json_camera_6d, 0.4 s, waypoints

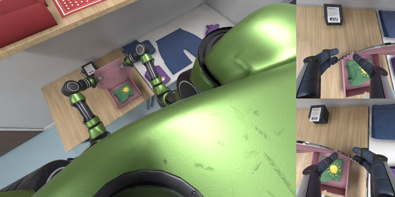R -182 -267 792, -44 -5 90, 70 -64 30, 37, tips 0 -28 145, 12 25 146, -12 27 147. L -386 -134 747, -16 -23 96, 90 -43 5, 36, tips 0 27 146, 12 -26 146, -12 -27 147. Base. Camera 1709, 0 -31 -95
{"right": {"position": [-0.182, -0.267, 0.792], "rotation": [-0.559, -0.766, -0.318, 0.705, -0.641, 0.304], "gripper": 0.037, "thumb": [0.000, -0.028, 0.145], "index": [0.012, 0.025, 0.146], "middle": [-0.012, 0.027, 0.147]}, "left": {"position": [-0.386, -0.134, 0.747], "rotation": [-0.397, -0.874, -0.281, 0.903, -0.427, 0.051], "gripper": 0.036, "thumb": [0.000, 0.027, 0.146], "index": [0.012, -0.026, 0.146], "middle": [-0.012, -0.027, 0.147]}, "base": [0.000, 0.000, 0.000]}

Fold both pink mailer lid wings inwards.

{"right": {"position": [-0.182, -0.263, 0.788], "rotation": [-0.404, -0.885, -0.233, 0.811, -0.464, 0.357], "gripper": 0.032, "thumb": [0.000, -0.026, 0.145], "index": [0.012, 0.025, 0.146], "middle": [-0.012, 0.022, 0.146]}, "left": {"position": [-0.382, -0.132, 0.744], "rotation": [-0.580, -0.767, -0.273, 0.798, -0.602, -0.002], "gripper": 0.032, "thumb": [0.000, 0.025, 0.146], "index": [0.012, -0.026, 0.147], "middle": [-0.012, -0.023, 0.146]}, "base": [0.000, 0.000, 0.000]}
